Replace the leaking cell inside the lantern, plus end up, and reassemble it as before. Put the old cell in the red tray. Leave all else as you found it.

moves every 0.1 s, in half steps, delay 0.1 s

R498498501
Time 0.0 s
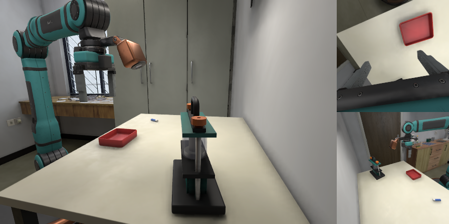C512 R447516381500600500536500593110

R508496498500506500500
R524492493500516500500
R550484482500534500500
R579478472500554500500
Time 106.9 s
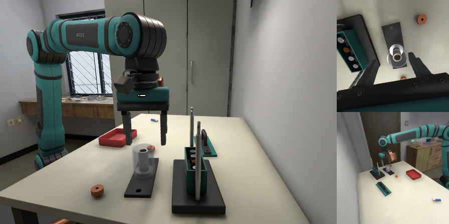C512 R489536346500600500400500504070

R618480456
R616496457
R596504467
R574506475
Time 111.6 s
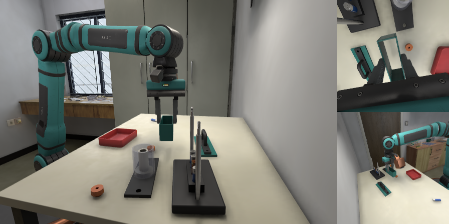C512 R500540383500600499400500504038

R516570523
R507554512
R500538504
hold
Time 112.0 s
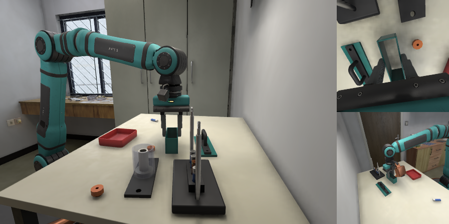C512 R502550385500600499400500504038

R498508501
hold
hold
R498500501500500500515
hold
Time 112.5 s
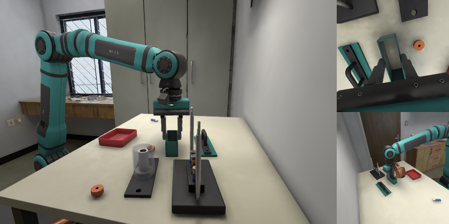C512 R502551386500600499400500504042

R498498501
hold
R498488501
R498474501
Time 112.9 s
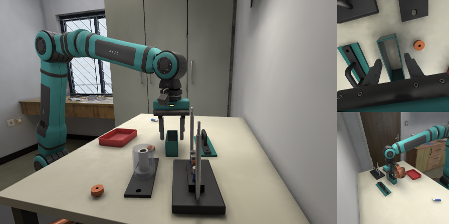C512 R502552386500600499400500504053

R494462497
R482456490
R466454474500498500500
R446452451500496500500
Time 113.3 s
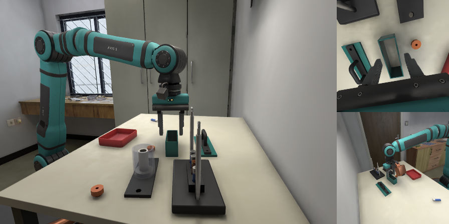C512 R500546384500600499400500504053

R436450426
R433454402500494500500
R446460385
R466468371500494500500
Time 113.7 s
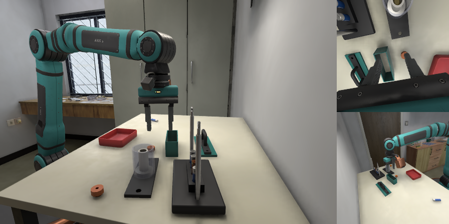C512 R490539371500600500400500501053

R494472367498494501500
R519476366498494501500
R547482375498494501472
R573488387498494501500
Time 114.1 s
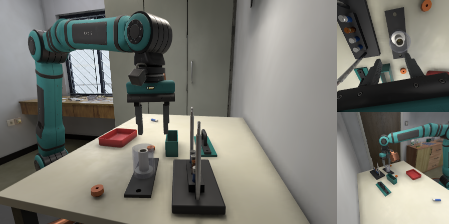C512 R491535351500600500400500498049

R593492406
R604494428500494500500
R599494451
R583496472499496498500
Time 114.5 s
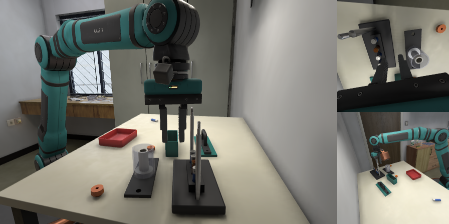C512 R506534337500600500400500495025

R557496487
R533496497
hold
hold
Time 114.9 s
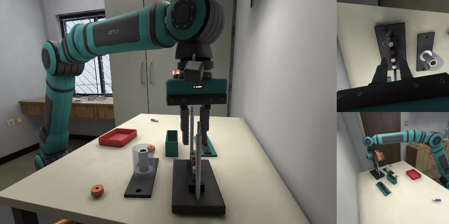C512 R513534335500600500400500494025

hold
hold
R497514502
R497532502
R497550502
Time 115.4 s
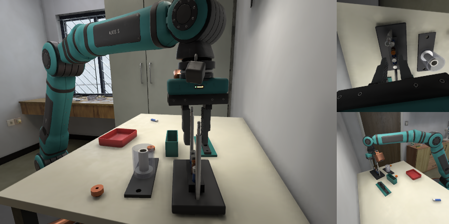C512 R514535335500600500400500494025

R499558503
R499554503
R499548503
R499530503
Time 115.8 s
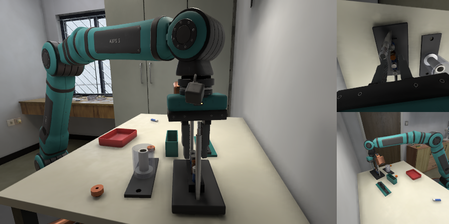C512 R513544335500600500400500494025

hold
hold
hold
hold
